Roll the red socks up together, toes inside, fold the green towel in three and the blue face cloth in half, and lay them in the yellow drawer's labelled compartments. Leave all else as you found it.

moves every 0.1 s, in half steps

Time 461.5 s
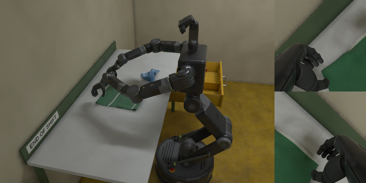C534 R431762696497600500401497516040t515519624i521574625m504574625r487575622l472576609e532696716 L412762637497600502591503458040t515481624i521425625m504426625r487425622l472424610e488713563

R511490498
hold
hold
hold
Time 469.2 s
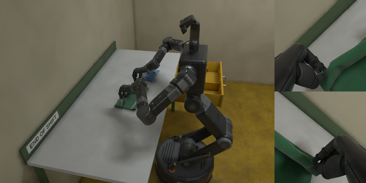C534 R483757679470595507407469521000t515536624i524549625m503548626r487547622l472549609e559703739 L461757622473595514583531454002t514468625i521452625m504450626r487453622l472451610e503725525

R515508496501500504500 L509508497502500502500
R528522490503500509500 L519522495505500507500
R549540484504500511500e513536496 L532540491506502511500
R560550479504502515500e513546492 L538552488508502513500
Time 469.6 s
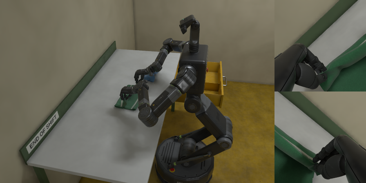C534 R488761678466594508409465521000t515536624i524549625m503548627r487547622l472549609e561707739 L464761622469594517582535455002t514468625i521451625m504450627r487453622l472451610e506728523

R560554479504500515500 L541554486508500513500
R551550484502500512500 L538548488507500509500
R534534489 L528534492503500507500
R521522493501500504500 L517522495501500504500
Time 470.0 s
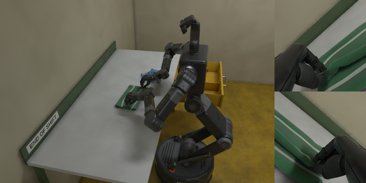C534 R498771674458590510412457521000t515536624i524549625m503548627r487547622l472549609e564716737 L472771619462590521579543456002t514468625i521451625m504450627r487453621l472451610e514735519

R509510497 L508510499
hold
hold
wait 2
Rt502520492i496491496m501494496r500501500l500501500 Lt503478492i499511495m501507496r500498500l500498500
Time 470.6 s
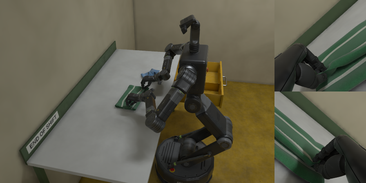C534 R499772674457590510413456520000t515536624i524549625m503548627r487547622l472549609e565718737 L472772619461590521578544456002t514467625i521451625m504450627r487453621l472451610e515736519

Rt501508497i497500499m501504498r500508500l499507501 L500500498t502489496i500497500m500497498r500491501l499494500
Rt501495500i498512501m501512499r500516500l499517501 Lt501502499i500487501m500487500r499484501l499484500
Rt501489500i500517500m501516499r500518500l500520500 Lt500507500i500483501m500484500r499480501l500481500
Rt501487501i498517499m501516499l501514499 L500500500t500510501i500483499m500486499r500487500l501487500
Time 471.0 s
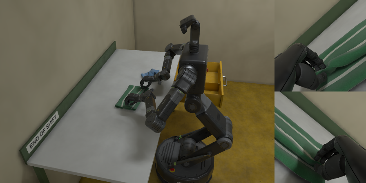C534 R499772674457590510413456520011t515533624i522559626m504559625r487561622l471564610e565718737 L473772619462590521578544456013t515467623i521440626m504439626r487439622l471438610e516736519

Rt500492500i499510499m500509500r500507500 Li500491499m500493499l501493500
Rt500498500i499503499 Lt500503500i500498499m500498499r501499499
Ri500499500 Lm500501500l500498500
Rm500499500
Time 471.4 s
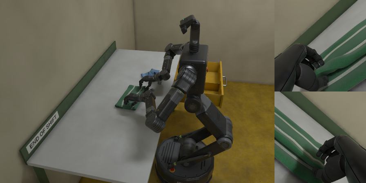C534 R499772674457590510413456520027t515526624i521568625m504568625r487568622l472570609e565718737 L472772619462590521578544456027t515474624i521432625m504433625r487433622l472430610e516736519

Li500501500
R502500502
L500500498
R502500502500500498500
hold
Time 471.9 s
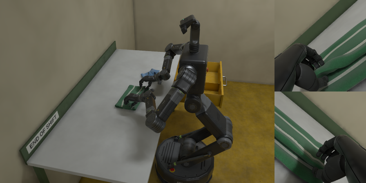C534 R500773674458590510412456520026t515526624i521567625m504567625r487568622l472570609e565718737 L472773619462590521578544456026t515474624i521433625m504433625r487433622l472430610e516736518

hold
L498498498
R502498500 L501498496
R504498501498500500500 L507498497500500498500
R511498498498500498500t500494500i500506500m500507500r500506500l501506500 L515500494t500506500i500494500m500493500r500493500l500494500
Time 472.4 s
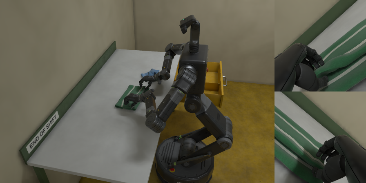C534 R500772674458590510412457520026t515526624i521567625m504567625r487568622l472570609e566717737 L473773618462590521579544456026t515474624i521433625m504433625r487433622l472430610e516735518

R519498495t500492500i500508500m500508500r500508500l501508500 L526498490498500498500t500508500i500492500m500492500r500492500l500492500e503496492
R525496494499500496500 L534496489498500498500r500493500e504496490
R526494492499500494500l500503500 L536492490497500495500
R519486495499500492500t500496500i500503500m500503500r500503500l500503500e497488504 L528488492495500493500t500504500i500496500m500497500r500496500l500497499
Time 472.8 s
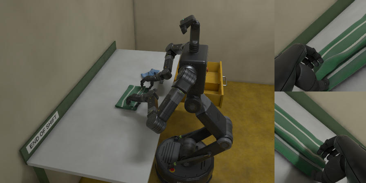C534 R504772673460591509411459521041t515519624i521575625m504575625r487576622l473577609e567718738 L479772616464591520580541456041t515481624i521425625m504425625r487425622l472422610e517735516

R507480497498500489500t500492500i500507500m500507500r500507500l500507500e493480505 L515480496495500491500t500507500i500493500m500493500r500493500l500493500
R496474501498500489500t500493500m500507500e493476507 L502474498496500489500m500493500r500493500
R491470503498500488500e491474507 L498472502494500489500
R489470502496500487500e491472507 L496470501494500489500
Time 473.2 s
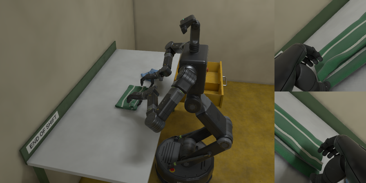C534 R505767673468594508408467521055t515512624i521582625m504582625r487582622l473584609e565713739 L481768616470594517582534454054t515488624i521418625m504418625r487418622l472415610e514732517

R489470502496500487500 L495468503494500489500
R491474503497500491500 L496474501493500491500
R493480503499500494500 L498480502495500493500
R496488501499500496500 L500488500
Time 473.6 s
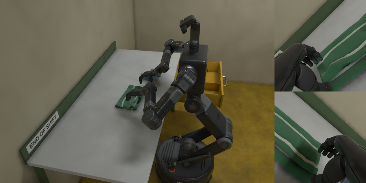C534 R503763674474596506406474522056t515511624i521582625m504582625r487582622l473584609e564709740 L480763616477596513584526453055t515488624i521418625m504418625r487417622l472415610e510730519

hold
hold
hold
R496502497501496496500 L497502506499504496500
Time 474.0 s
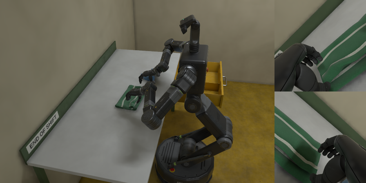C534 R503762674475597506406475522056t515511624i521582625m504582625r487582622l473584609e564708740 L480762616477597513584526453055t515488624i521418625m504418625r487417622l472415610e510729519

R491506493499492492500 L494506513495508491500
R482510487498486486500 L486508524492514489500
R476514484497482479500 L481514531488518484500
R474520484497482479500 L479522533487518482500
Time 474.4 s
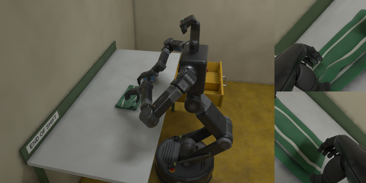C534 R500764671485599503402485513056t515511624i521582625m504582625r487582622l473584609e561706739 L478765620487599509582516444055t515488624i521418625m504418625r487417622l472415610e506728523

R476528486497484479500 L481528527487516482500
R485534490499490484500e479496491 L487532518490510486500
R495534493498494488500 L495534507493504491500
R511526494 L511526498497502495500
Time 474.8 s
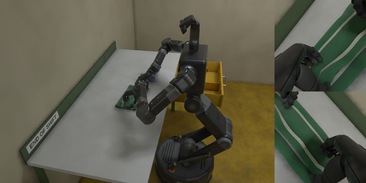C534 R497771669497600501400497505056t515511624i521582625m504582625r487582622l473584609e557705737 L475771624498600502578503437055t515488624i521418625m504418625r487417622l472415610e502727529

R524514492 L526514492
R532504489500500500500 L536504490500500498500
R534500489 L540500488
R534498489 L543498487500500500500
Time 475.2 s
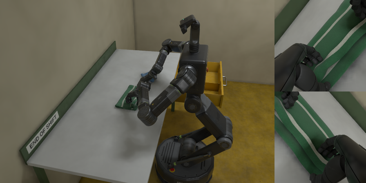C534 R502773667498600501400498505056t515511624i521582625m504582625r487582622l473584609e558708737 L482774622499600501578501437055t515488624i521418625m504418625r487417622l472415610e504729527

R534498489 L543498487e508500487
R534498489 L543496487
R534496489 L541496486
R532492491e502500502 L541494486500500500500
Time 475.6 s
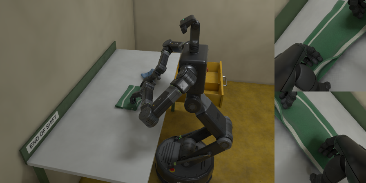C534 R509773665498600500400498505056t515511624i521582625m504582625r487582622l473584609e560709737 L490773620499600501578502437055t515488624i521418625m504418625r487417622l472415610e506730524

R528486492500500502500e502496502 L534486489502500502500
R513472496500500510500 L519470493507500507500
R498458502501500516500 L502458498510500512500
R476456508501500520500 L481456503514500516500
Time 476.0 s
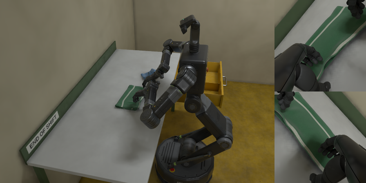C534 R512768664492600501400492505056t515511624i521582625m504582625r487582622l473584609e561708738 L494768618494600505578508437055t515488624i521418625m504418625r487417622l472415610e508729521

R461458514502500525500 L466458511515500519500
R459468514503500521500 L462470510514500516500
R468480509502500514500 L468482509508500511500
R483492505501500508500 L483492503505500507500
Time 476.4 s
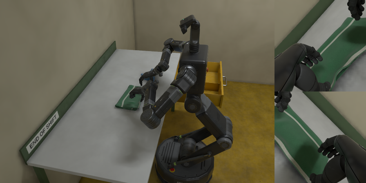C534 R504761667478597502403478505056t515511624i521582625m504582625r487582622l473584609e563707740 L487762621483598514576522439055t515488624i521418625m504418625r487417622l472415610e508728520

R496498501499500504500
hold
L502498500
R500498500
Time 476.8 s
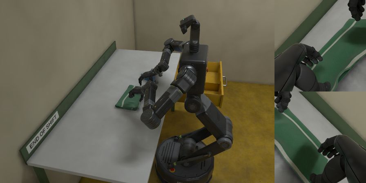C534 R503761667476597502403476505056t515511624i521582625m504582625r487582622l473584609e563707740 L486761621482597515575524439055t515488624i521418625m504418625r487417622l472415610e509728519

R500502500 L500502500
R500510500e498498500 L498510500
R500522500 L498522502
R498534500 L497536504e506510501
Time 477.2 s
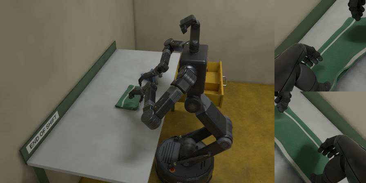C534 R503765667476597502403476505056t515511624i521582625m504582625r487582622l473584609e563707739 L486765621482597515575524439055t515488624i521418625m504418625r487417622l472415610e509729519

R498546500 L497546504e508514503
R498548502 L497546504500500502500e510516502
R498540502 L496540501
R500528500 L498530502
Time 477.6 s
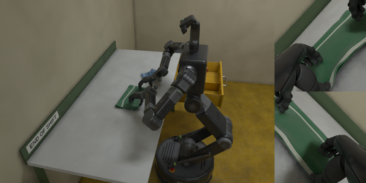C534 R502774667476597502403476505056t515511624i521582625m504582625r487582622l473584609e563712738 L485774622481597515575524439055t515488624i521418625m504418625r487417622l472415610e511732520

R500516500 L500516502
L500506500
Lt501501501
R500500500
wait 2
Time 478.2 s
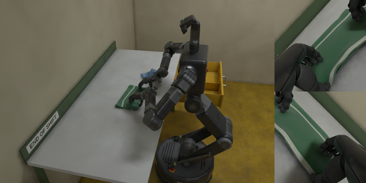C534 R502775667476597502403476505055t515512624i521582625m504582625r487582622l473584609e563713738 L485775622481597515575524439055t515488624i521418625m504418625r487417622l472415610e512733520

Lt502502500
Rt500499501
R500502500
R496502499t500507500i500494500m500494500r500494500l500495500 L498504502t501495500i500506500m500506500r500506500l501504500
R492502501t500512500i500489500m500489500r500489500l500489500 L495504503t501489500i500511500m500511500r500511500l501510500
R489502502i500488500m500488500r500488500l500488500 L491502507t500488500i500512500m500512500r500512500l500510499
R488500502t500511500i500488500m500488500r500487500l500489500 L489502506t500489500i500512500m500512500r500512500l500509499
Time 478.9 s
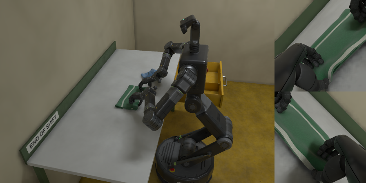C534 R501776667476597502403476505034t515522625i521571625m504572625r487571622l473573609e563714738 L484775623481597515575524439034t515478624i521429625m504429625r487428622l473425609e511733521

R488500500t500510500i500489500m500488500r500487500l500488500 L491500507t500490500i500512500m500512500r500512500l500510500
R488500500t500511500i500488500m500488500r500491500l500489500 L491500507t500491500i500512500m500512500r500512500l500512500
R490500500t500503499i500498500m500498500l500494500 L491500507t500490500i500506500m500506500r500505500l500511500
R490500500t501513496i499493498m500496498r500495499l500495500 L493500507t500495500i500505500m500505500r500504500l500505500
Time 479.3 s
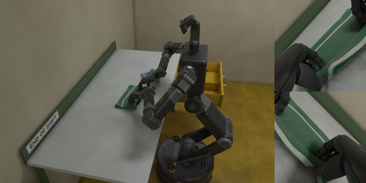C534 R499776667476597502403476505019t515529625i521563626m504563626r487561622l473562609e562713737 L482775624481597515575524439017t515471625i521439626m504439626r487439622l472438609e510733522

R492500501t502522492i499488496m501493497r500494499l500495500 L495502505t500494499i500507499m500507499r500506500l500505500
Rt502524492i499487496 L495502503t500498499r500506500l500505500
R498502500 Li500507499m500507499r500506500l500505500
R500504500t501517494 L500504500i500507499m500507499r500506500l500505500
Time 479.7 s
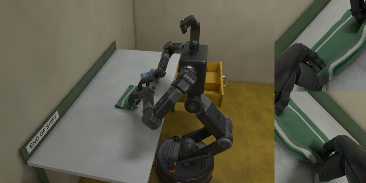C534 R498776667476597502403476505009t517536623i520561625m504560625r487557622l472557609e561713737 L481775625481597515575524439014t516473625i522444626m504444626r487445622l472443609e510733523

Lm500507499r500506500l500505500
Li499502499m500507499r500507499l500505500
Lm501508499l501505500
R500504502t501517494i500488496m500494498 Lt500486497i499506498m501504498
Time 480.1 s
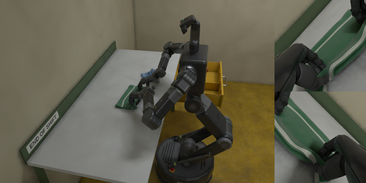C534 R498776667476597502403476505009t517536623i520561625m504560625r487557622l472557609e562714737 L481775625481597515575525439011t516473625i521445625m504449627r487452622l472449609e510733523

Lt500478494i499511497m501505496
L502506500t501472491i499514495m501507495
Rr500498500
Rl500499500 Li499513495
hold
Lt501475491i499514495m500508496
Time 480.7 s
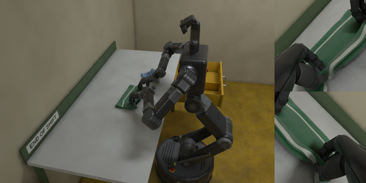C534 R498776667476597502403476505009t517536623i521561625m504560625r487556622l472556609e562714737 L481775625481597515575525439006t517469625i520447626m505448626r487452622l473451609e510733523

hold
Lm500509496
R500502500 L500504498t501474491
R498490502 L496492497i500514494
R493472503 L492476499498500498500m501509496
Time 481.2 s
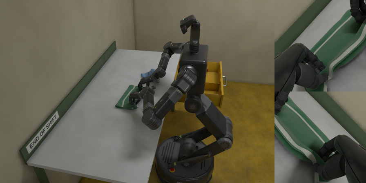C534 R498775667476597502403476505009t517536623i521561625m504560625r487556622l472556609e562713737 L481775625481597515575524439005t516469625i519448626m503449626r487452622l473451609e510733523

R489446506498500498500t500518493 L488448498498500498500
R487424506499500496500e494452513 L484424499496500497500i501515494
R483406507499500496500e490440513 L482408499497498495500
R481402507501500496500e488438510 L480406499497498495500
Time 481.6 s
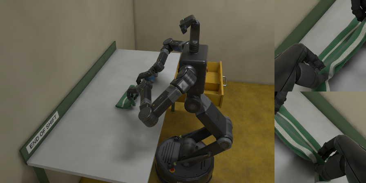C534 R495761669478598501403478505009t517536623i521561625m504560625r487556622l472556609e560705739 L478761625483598514576522439004t517468625i521447626m504449626r487453621l473451609e505727524

R476404508501498494500e491438509 L478406499497498495500t500475491
R473404506501496494500e489438504 L476404498497496495500m501509496
R469406505499494494500e490440500 L476406498497494495500t500475491
R467406505499494494500e490442498 L476406498495494495500
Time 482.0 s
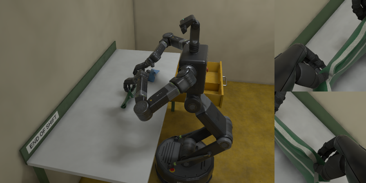C534 R489742670482598500402482503009t517536623i521561625m504560625r487556622l472556609e558692740 L473742625486598511578518440004t518467625i522447626m504449627r487453621l473451609e497717527

R467408505501494494500e488444496 L476408498495494495500
R471416504501494496500e489448492 L478416499497494495500t500474491i497516494
R477434502501496496500m500494498e491464494 L482436497496496497500
R485454504e495476495 L488456496498496500500m501510495
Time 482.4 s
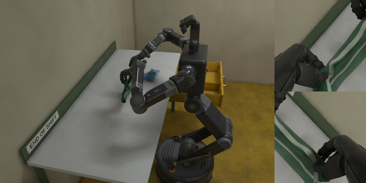C534 R483725670485599499401485499009t517536623i521561625m504560625r487556622l472556609e556682739 L469725625489599508581514443003t517467625i518447626m504450627r487453621l473451609e492708532

R493480503 L494478497i501517493
R498488502500500500500i499487496r501498500 Lt500474490
hold
hold
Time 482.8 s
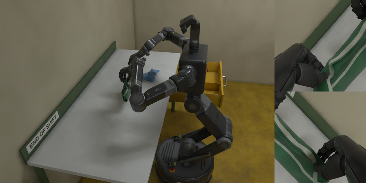C534 R482722670486599499401486498009t517536623i521561626m504559625r488555622l472556609e556680738 L468723625489599508581514443003t517467625i516447626m503450627r487453621l473451609e491707533

Rm500494498
Rl500499500
Rt500519493
Rr500498499
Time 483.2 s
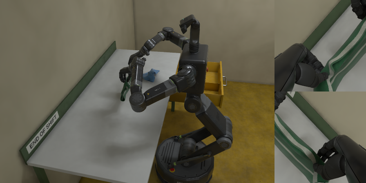C534 R482722670486599499401486498009t517536623i521561626m504559625r488555622l472555609e555680738 L468723625489599508581514443003t517467625i516447626m503450627r487453621l473451609e491707533

Rm501494497
Ri500486496
hold
hold
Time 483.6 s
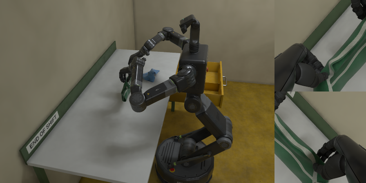C534 R482722670486599499401486498009t518536624i522560626m504559625r488555622l472555609e556680738 L468723625489599508581514443003t517467625i516447626m503450627r487453621l473451609e491707533

Rm500493497l500499500
Rt499520492r500498500
hold
hold
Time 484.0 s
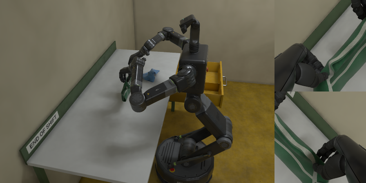C534 R482722670486599499401486498009t518536624i522560626m504559625r487554622l472554609e556680739 L468723625489599508581514443003t517467625i516447626m503450627r487453621l473451609e491707533

Rr500498499
hold
hold
hold
